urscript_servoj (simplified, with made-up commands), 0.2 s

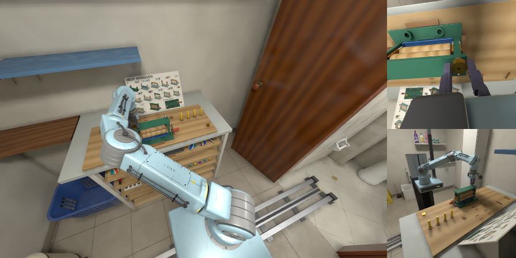R joints -53 65 -71 65 28 102 134, 636 277 1019, -1 0 -100, -13 99 0, 27. Torso joints 555. Base. Camera 15 156 1544, 65 -25 -72, -35 -94 0
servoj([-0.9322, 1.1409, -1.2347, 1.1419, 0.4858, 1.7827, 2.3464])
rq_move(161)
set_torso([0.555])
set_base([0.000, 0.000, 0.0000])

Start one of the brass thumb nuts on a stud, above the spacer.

servoj([-0.9519, 1.1704, -1.3003, 1.1597, 0.5261, 1.8127, 2.5209])
rq_move(255)
set_base([0.000, 0.000, -0.0002])
